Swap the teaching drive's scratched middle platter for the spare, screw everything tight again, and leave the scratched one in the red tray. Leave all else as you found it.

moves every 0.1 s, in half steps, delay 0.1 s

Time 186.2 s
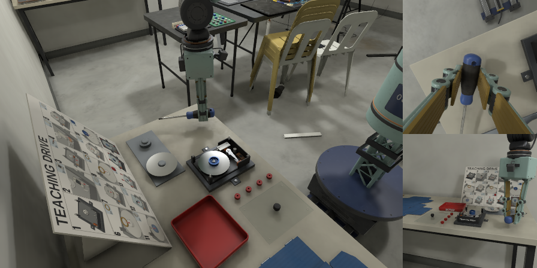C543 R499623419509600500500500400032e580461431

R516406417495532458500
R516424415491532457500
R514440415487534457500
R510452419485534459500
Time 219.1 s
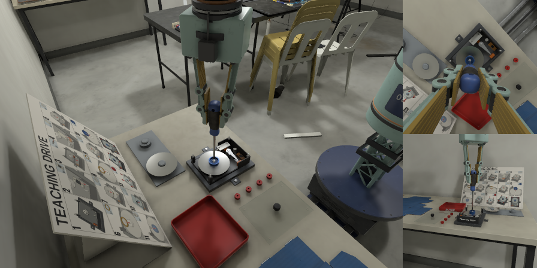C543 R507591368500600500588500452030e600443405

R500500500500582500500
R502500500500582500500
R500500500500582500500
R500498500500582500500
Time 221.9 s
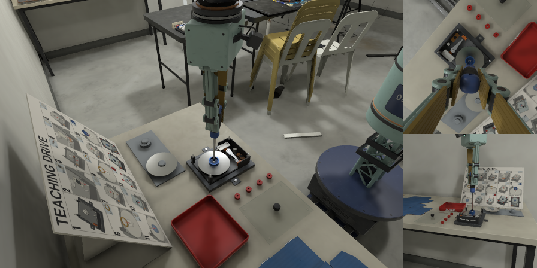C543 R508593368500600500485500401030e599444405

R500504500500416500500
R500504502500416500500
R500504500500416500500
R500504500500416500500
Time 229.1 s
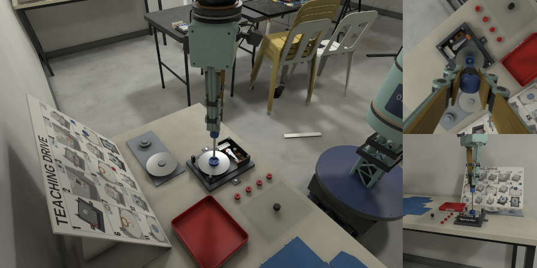C543 R508593368500600500501500400030e599444405

R500504502500418500500
R500504500500416500500
R500504500500416500500
R500504500500416500500
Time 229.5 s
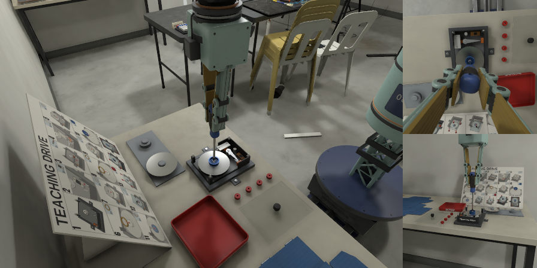C543 R508593369500600500551500414030e599444405

R500504500500416500500
R500504500500416500500
R500504500500416500500
R498504500500416500500
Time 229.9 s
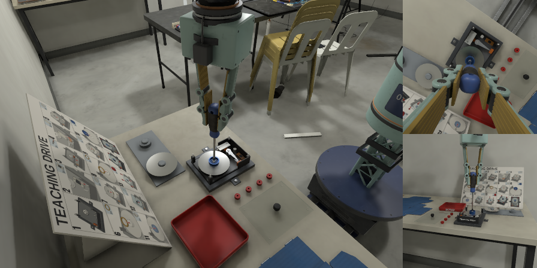C543 R508593369500600500591500460030e599444405

R498504500500416500500
R500504500500416500500
R500504500500416500500
R500504500500416500500
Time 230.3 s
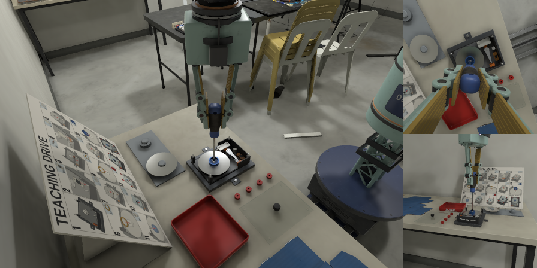C543 R507593369500600500598500520030e599444405

R500504500500416500500
R500504500500416500500
R500504500500416500500
R500504500500418500500
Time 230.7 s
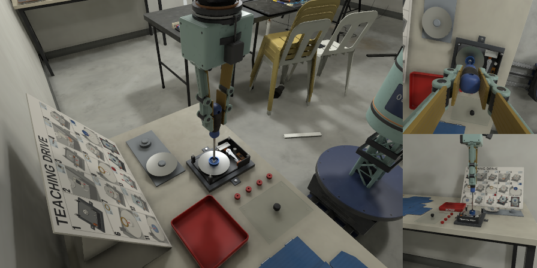C543 R507593368500600500568500573030e599444405

R500504500500418500500
R500504498500416500500
R500504498500416500500
R500504500500434500500
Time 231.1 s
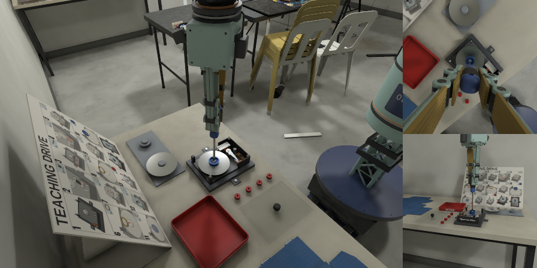C543 R507593368500600500508500600030e599444405

R500504500500468500500
hold
hold
R500478502500506500500
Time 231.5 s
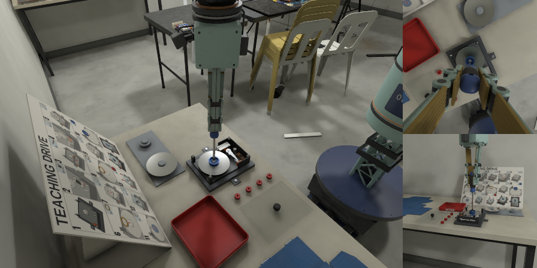C543 R507593368500600500501500600030e599444405

R496452506500516500500
R476444526500544500500
R452460547500570498500
R439484560498582498500
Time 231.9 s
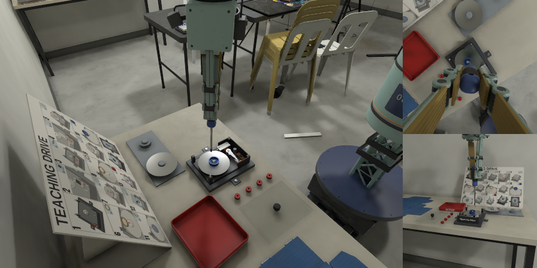C543 R503584373500600500530500595030e600442409

R439494562498584500500
R442500560500586502500
R444502558502586502500
R446502554502584502500
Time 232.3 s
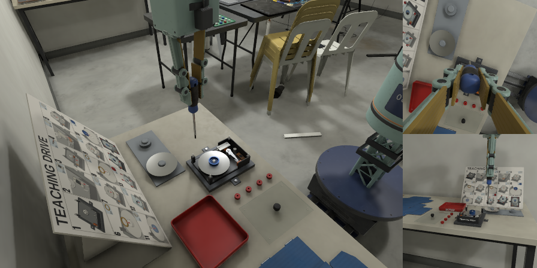C543 R490583386501600499581500559030e592448416

R448500554502584502500
R448500554502586502500
R450500552502586502500
R450502553502584502500
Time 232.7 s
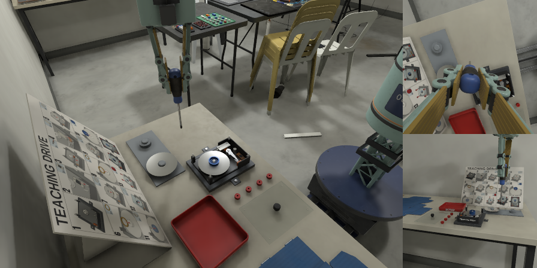C543 R479583397501600500600499499030e586454422

R450500552500584502500
R448500552500584502500
R448502552500586502500
R446512554502586502500
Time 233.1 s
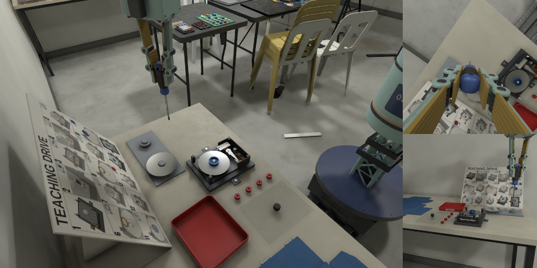C543 R468583408501600499580499440030e579463428

R448526554502584502500
R454548547500584500500
R463564535500580502500
R476570520502566502500
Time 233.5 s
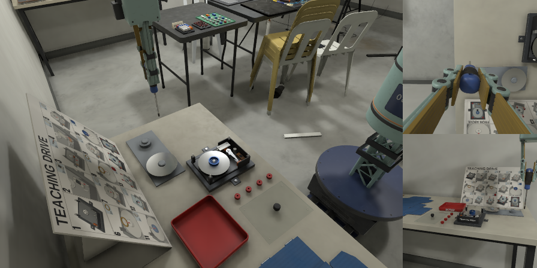C543 R459592418501600499531499405030e571476433

R491562509502546504500
R498542502502524504500
R502526500500508502505
R502510498
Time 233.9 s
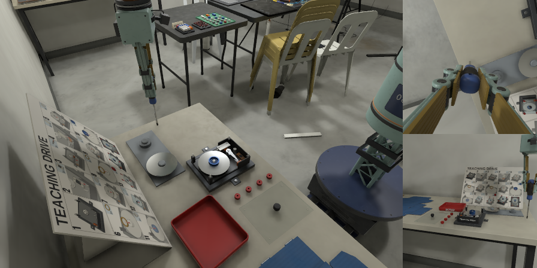C543 R457602420500600500509500400031e569480433

R502504500
R514506501
R528506502
R542508503
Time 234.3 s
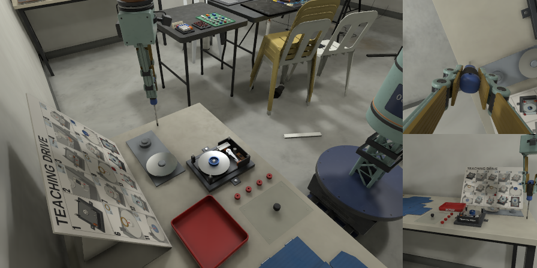C543 R460602420499600499509500400031e570476434

R548512503
R554516504
R556520504
R558524504
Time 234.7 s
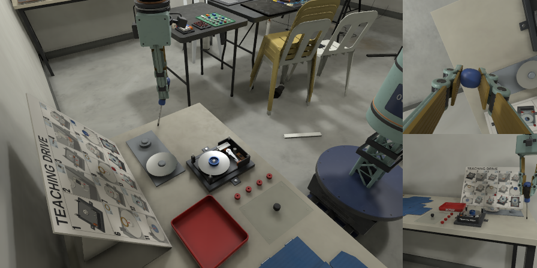C543 R471605421498600499509500400031e576465434

R558528504
R556534506
R554538506
R552544506
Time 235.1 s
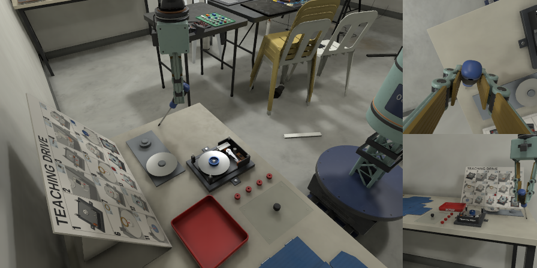C543 R483612422499600499509500400031e580460434

R548546503
R540550503
R534552502
R528554502
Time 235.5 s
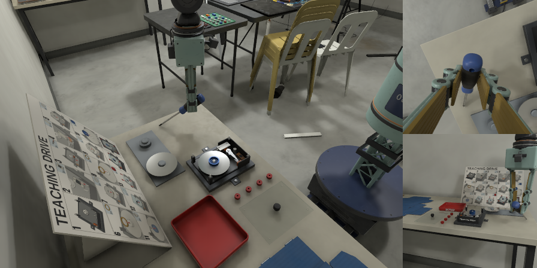C543 R491622423499600499509500400031e580459434

R524552502
R518548501
R512544501
R508540501
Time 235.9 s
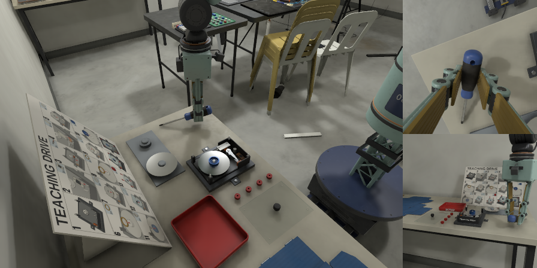C543 R495633423499600499509500400031e578463434

R504534500
R502520500
R500506500500500500525
hold
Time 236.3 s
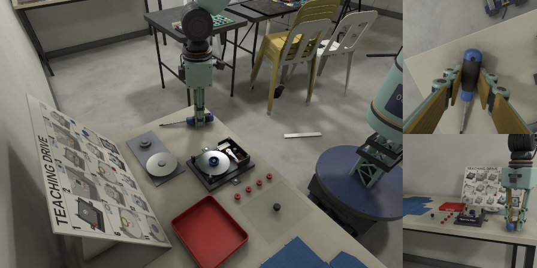C543 R496637423500600500509500400031e576466433

hold
hold
hold
hold
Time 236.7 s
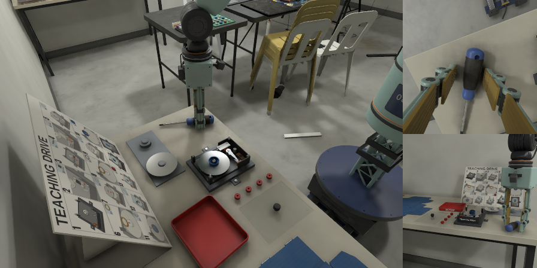C543 R496637423500600500509500400056e576466433

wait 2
R500478500
R500452498
R503426490500494500500
R506422476500488498490
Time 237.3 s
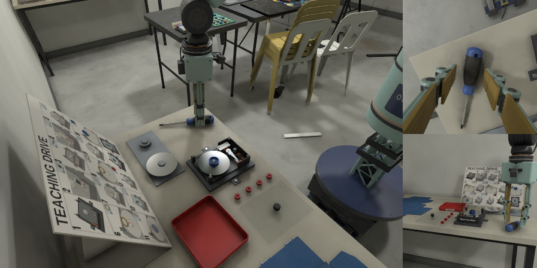C543 R496626422499600499512499401056e580460433

R512438445502482498500
R516464415502478498500
R521488399500476498500
R522496397500474500500
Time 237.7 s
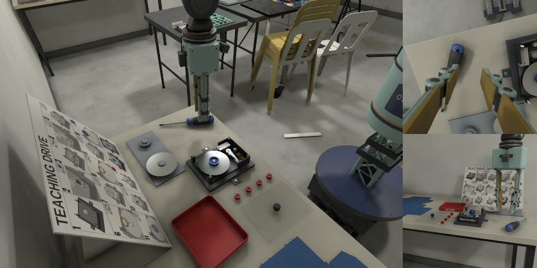C543 R500619404500600500527500404046e585455424

R522500397500474500500
R522502395500474500500
R520502397498476500500
R521500399498476500500
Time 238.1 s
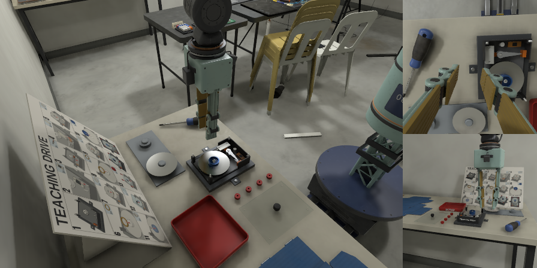C543 R504619385499600501543501410046e588455411

R521506407498480498500
R518514421498484498500
R509524453496488500500
R503530480
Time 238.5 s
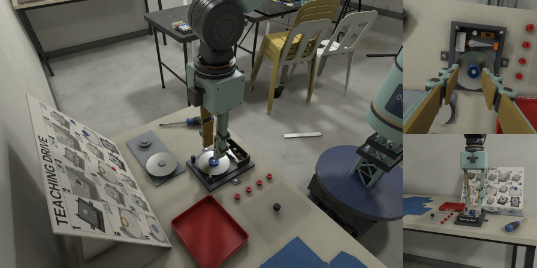C543 R507622369500600501554501416046e589459401

R500522498496498500500
hold
hold
hold
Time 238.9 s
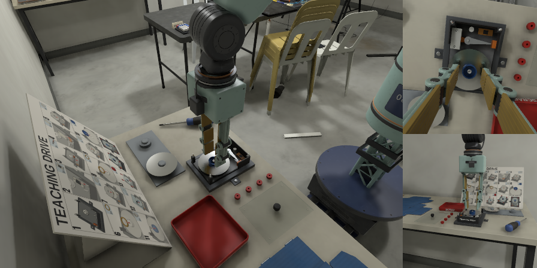C543 R507625368500600500555500417046e588460400

R500514502
R500526502
R500528500
R500518500
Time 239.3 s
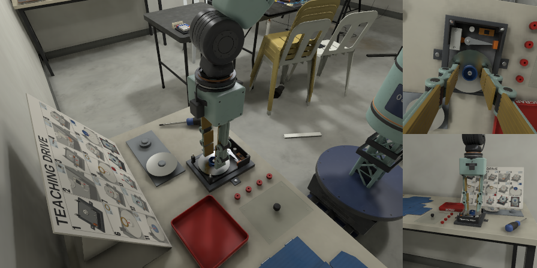C543 R507629368500600500555500416046e587463400

hold
hold
hold
R500500500500500500476
hold
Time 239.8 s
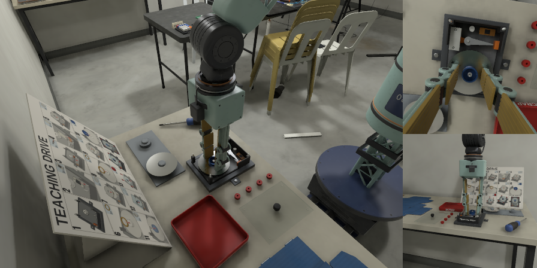C543 R507630368500600500555500416046e586463400

hold
hold
hold
hold
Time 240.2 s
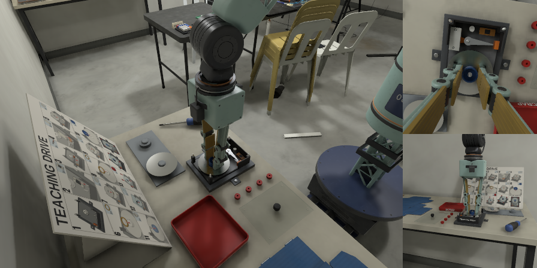C543 R507630368500600500555500416031e586463400

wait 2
R500496500
R500494500
R500492500
R500494500
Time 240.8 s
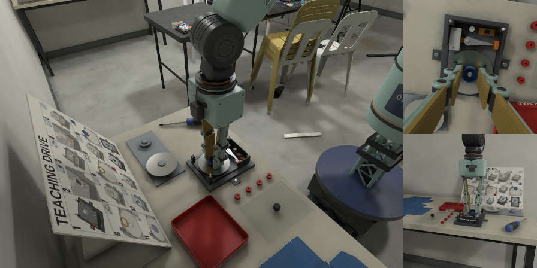C543 R507629368500600500555500416031e587462400

R500496500
hold
hold
R500472500
R496448506
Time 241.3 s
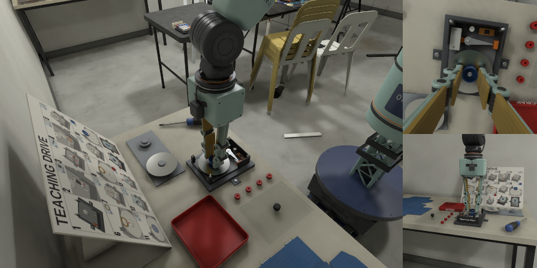C543 R507628368500600500555500416031e588461401

R472446532
R441472560
R424492579
R422502583
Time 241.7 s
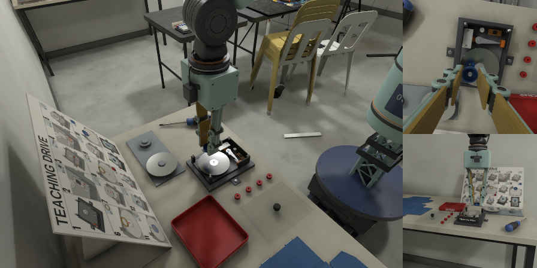C543 R499619377501600500555499417031e585461408

R424524579
R431546571502500504500
R452566549
R476572524
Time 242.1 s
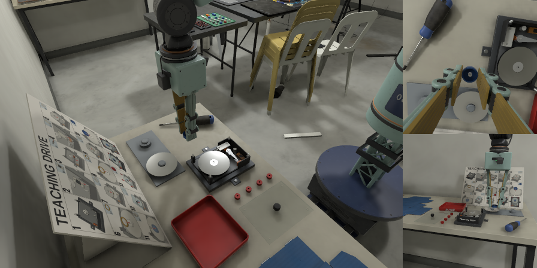C543 R484627393502600499555498417031e575473417

R491556507
R498538502
R502520500
R502514498
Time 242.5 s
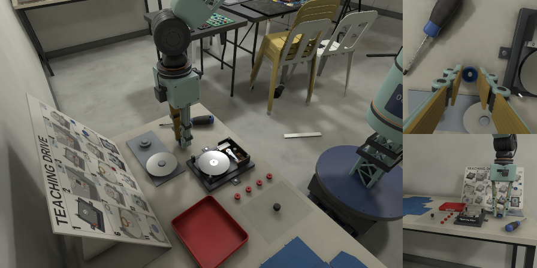C543 R483635394500600500555500417031e573478416

R502510498
R500508500
hold
R500504500500500500515
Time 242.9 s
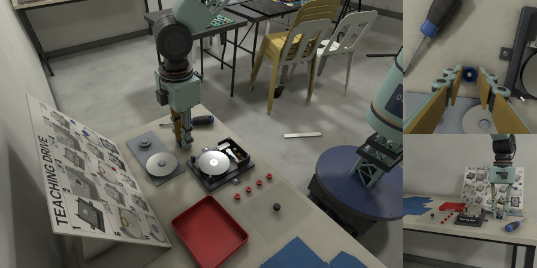C543 R483637394500600500555500417031e572478416

hold
hold
hold
hold
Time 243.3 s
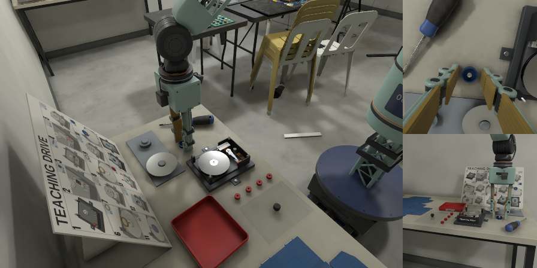C543 R483637394500600500555500417046e572479416

hold
R500476500
R502450498500500500540
R515426487500500500540
R528424470500500500540
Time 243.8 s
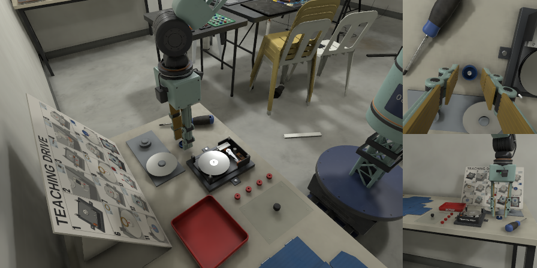C543 R483630394499600500555500417046e576472416

R548440449500500498540
R563462434500500498540
R572486425502500498540
R574498423502500498540
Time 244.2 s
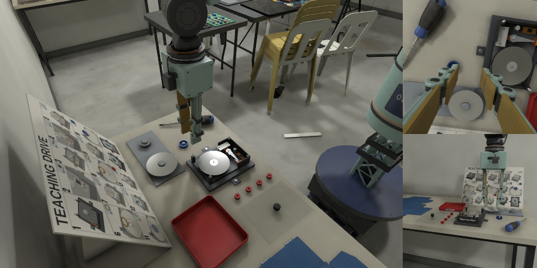C543 R494619382499600500555500416050e585461409

R565514431500500498540
R552528446498500496538
R530536468
R511536489
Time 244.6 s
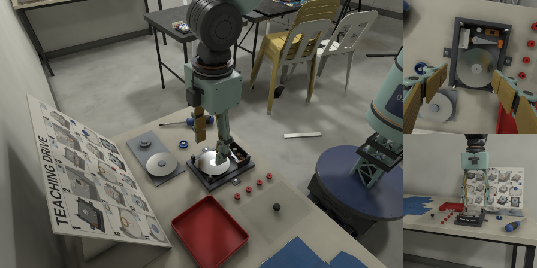C543 R507623369499600500555501416106e589459401

R502524498
hold
R500500500
hold
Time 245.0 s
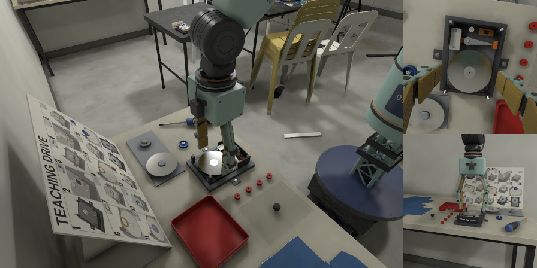C543 R508627368500600500555500416108e587461400

R500502502
R500514500
R498526500
R498526500
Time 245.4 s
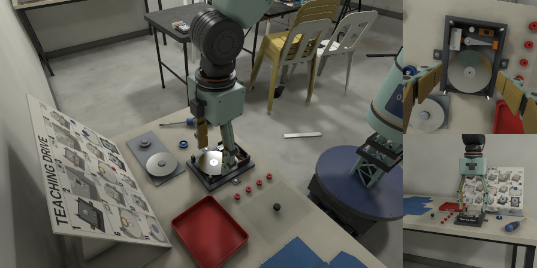C543 R507630368500600500555500416108e586463400

R500516502
R502508500
R500504500
hold
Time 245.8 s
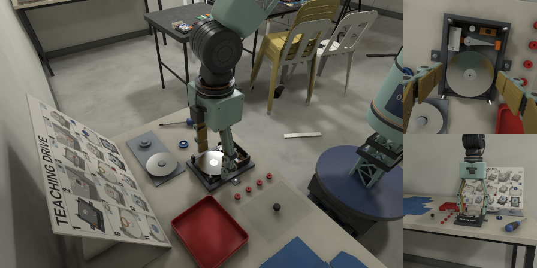C543 R507632368500600500555500416108e585465400

R500500500500500502460
R500500500500500500460
R500500500500500500460
R500500500500500500460
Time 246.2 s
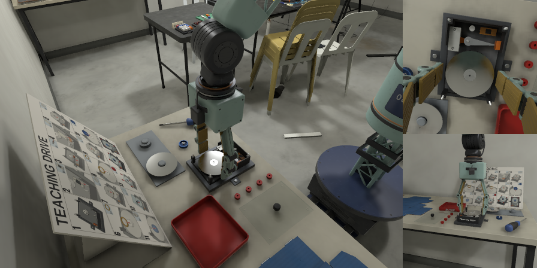C543 R507632368500600500555500416096e585464400

R500500500500500500490
R500502500500500500490
R500502500500500500490
hold
hold
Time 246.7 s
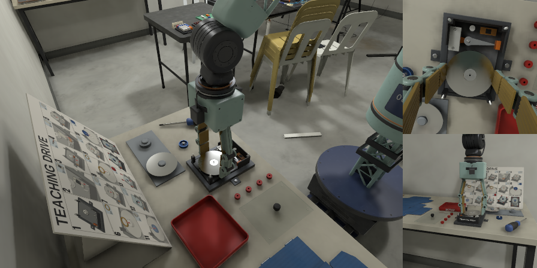C543 R507632368500600500555500416093e586464400

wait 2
R500496500
R500486500
R500466500
R496452502
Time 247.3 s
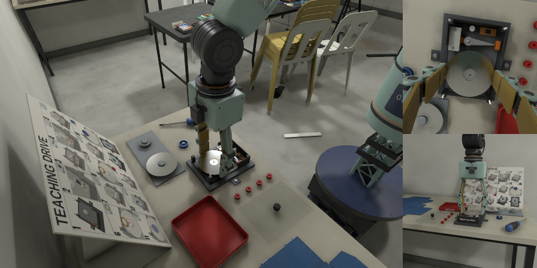C543 R507630369500600500555500416093e587462400

R471450512
R444462526
R419482538
R405496543
